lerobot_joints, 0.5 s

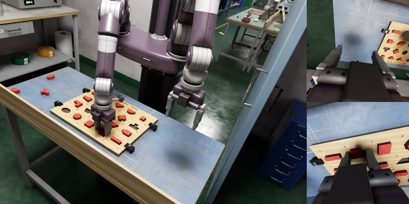R joints -35 61 25 67 0 27 35, 431 72 32, -1 0 -100, 0 -100 0, 49. L joints 32 25 14 110 0 30 -32, 372 381 235, 1 0 -100, 0 -100 0, 94. Torso joints 798. Base. Camera 953 564 682, -74 -39 -55, -54 83 15
{"right_j1.pos": -35.1, "right_j2.pos": 61.5, "right_j3.pos": 24.8, "right_j4.pos": 66.9, "right_j5.pos": 0.0, "right_j6.pos": 27.1, "right_j7.pos": 34.9, "right_grip.pos": 52, "left_j1.pos": 31.7, "left_j2.pos": 25.3, "left_j3.pos": 14.2, "left_j4.pos": 110.1, "left_j5.pos": 0.3, "left_j6.pos": 30.0, "left_j7.pos": -32.0, "left_grip.pos": 100, "t1.pos": 797.8, "forward.pos": 0.0, "left.pos": 0.0, "turn_left.pos": 0.0}

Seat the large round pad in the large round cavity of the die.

{"right_j1.pos": -30.8, "right_j2.pos": 55.1, "right_j3.pos": 26.5, "right_j4.pos": 72.3, "right_j5.pos": -0.1, "right_j6.pos": 26.4, "right_j7.pos": 31.7, "right_grip.pos": 52, "left_j1.pos": 31.6, "left_j2.pos": 25.2, "left_j3.pos": 14.2, "left_j4.pos": 110.1, "left_j5.pos": 0.3, "left_j6.pos": 30.0, "left_j7.pos": -31.8, "left_grip.pos": 100, "t1.pos": 797.9, "forward.pos": -0.2, "left.pos": 0.0, "turn_left.pos": 0.0}
